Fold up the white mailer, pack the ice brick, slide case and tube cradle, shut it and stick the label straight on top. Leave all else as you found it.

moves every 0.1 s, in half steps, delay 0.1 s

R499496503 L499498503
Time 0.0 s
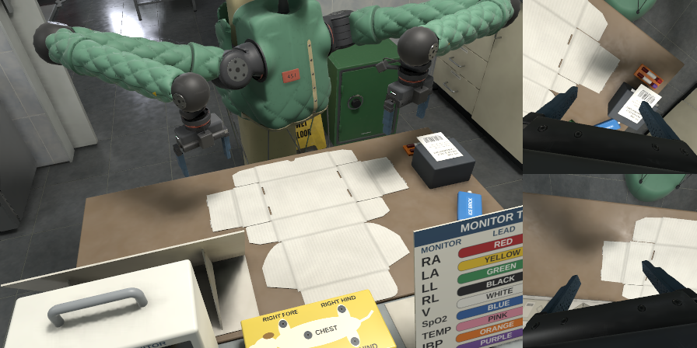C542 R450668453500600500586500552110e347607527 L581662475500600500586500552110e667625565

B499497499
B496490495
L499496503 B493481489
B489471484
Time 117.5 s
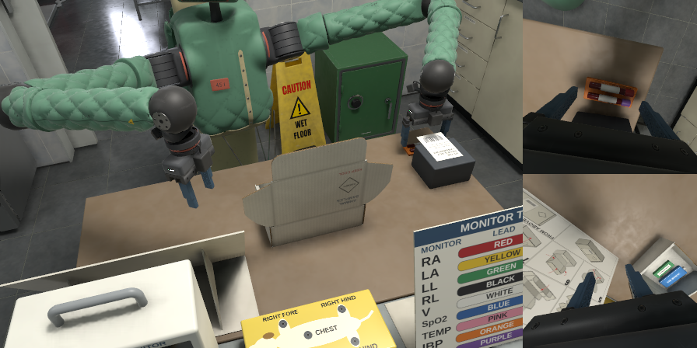C542 R454653409508600494545502589054e338620467 L606697498500600500599500517110e640636619

L497522502
hold
hold
hold
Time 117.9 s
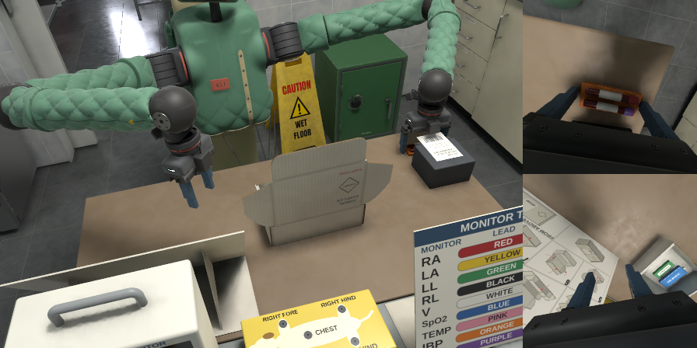C542 R454653409508600494545502589054e338620467 L606703498500600500599500517110e640638619

hold
hold
L499496498
hold
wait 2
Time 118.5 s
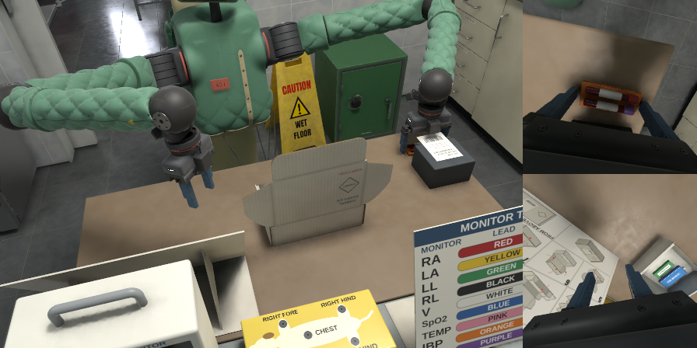C542 R454653409508600494545502589054e338620467 L606702497500600500599500517110e640638619

L497496502500500500478
hold
hold
hold
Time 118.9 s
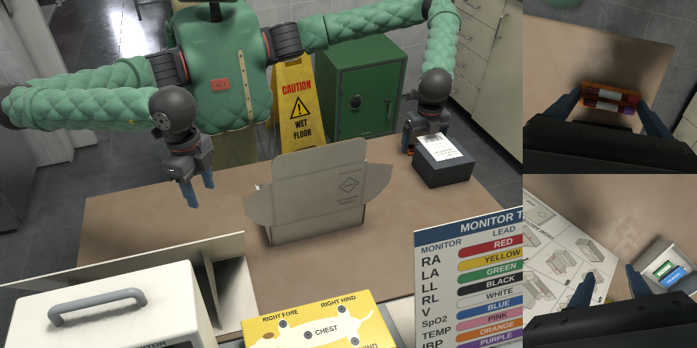C542 R454653409508600494545502589054e338620467 L606702497500600500599500517099e640638619

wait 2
L499482506
L496456512
L495428518
L493406519e494474502
L482400509500506500500e491464489
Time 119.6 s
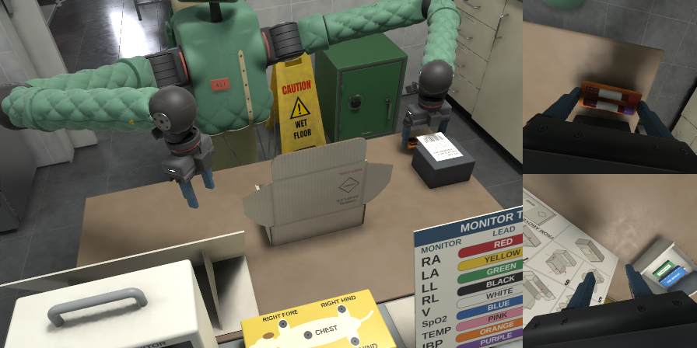C542 R454653409508600494545502589054e338620468 L605695499500600500599500517099e640637621

L459406491500514500500e488456467
L432432468502526499500e485452436
L408466445502536499500e480450406
L390488433500544500500e474452389
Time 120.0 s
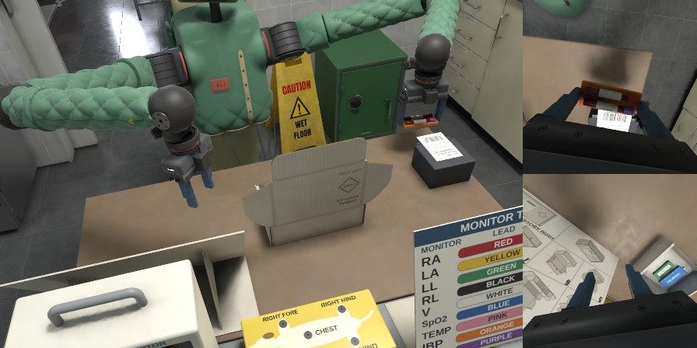C542 R454652409508600494545502589054e338620468 L595676496500600500600500503099e637626612

L388498429498544501500e469458385
L386498430498546501500e463464379
L385496429498546501500e457466378
L385496429500546500500e452470377
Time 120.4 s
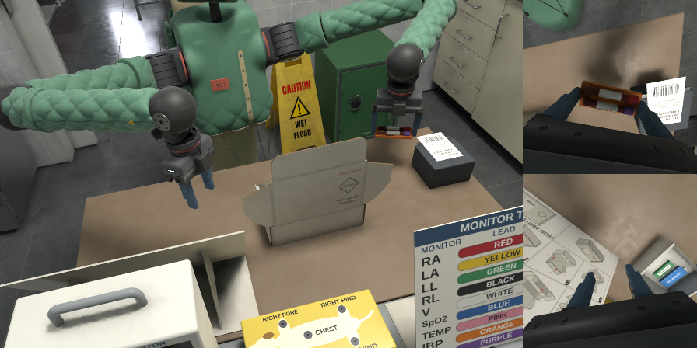C542 R454653409508600494545502589054e338620467 L575676483500600500597500475099e632619596

L388496429500544500500e448478379
L386498430498544501500e444484379
L386498430498546501500e439488382
L388498429498546501500e433494381
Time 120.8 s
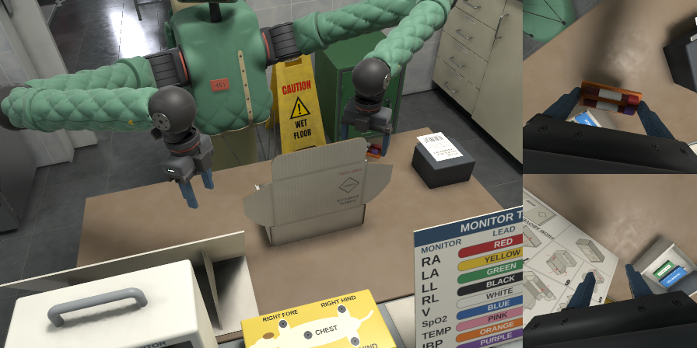C542 R454653409508600494545502589054e338620468 L552676467500600501584500445099e622613572

L388496429498546501500e427498383
L389498431498544501500e425504387
L389498431498544501500e420510390
L390498428498544501500e414512391
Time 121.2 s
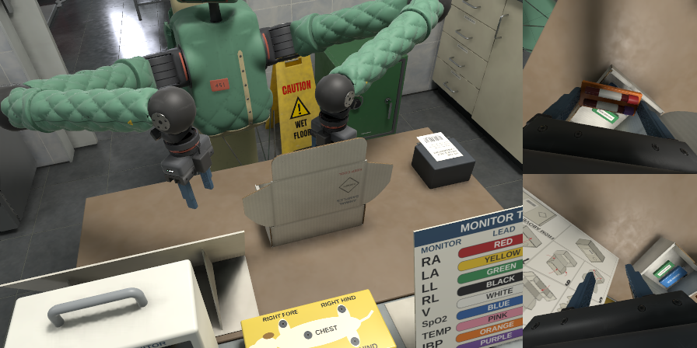C542 R454653409508600494545502589054e338620468 L526676450500600501558500419099e604611545

L391496430498544501500e410516396
L403508438498540501500e416522406
L417526449497534499500
L447530465497524499500
